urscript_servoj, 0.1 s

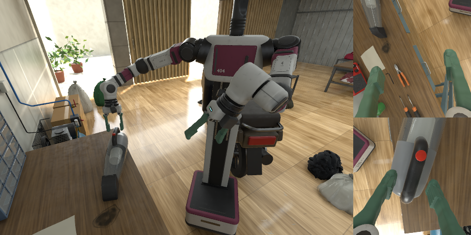R joints -13 72 63 -87 63 118, 307 -558 158, 22 10 -97, 44 -90 1, 51. L joints 66 -2 53 -143 106 -119, 517 -69 335, -7 -45 -89, -51 78 -36, 100. Torso joints 887. Camera 952 -35 639, -84 -24 -48, -27 96 -1
servoj([-0.2300, 1.2507, 1.0987, -1.5260, 1.1048, 2.0570]) # right
rq_move(124) # right
servoj([1.1481, -0.0269, 0.9213, -2.4902, 1.8462, -2.0829]) # left
rq_move(0) # left
set_torso([0.887])

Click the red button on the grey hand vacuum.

servoj([-0.3027, 1.4278, 1.2727, -1.5316, 1.1317, 2.2712]) # right
rq_move(22) # right
servoj([1.1478, -0.0248, 0.9210, -2.4888, 1.8459, -2.0841]) # left
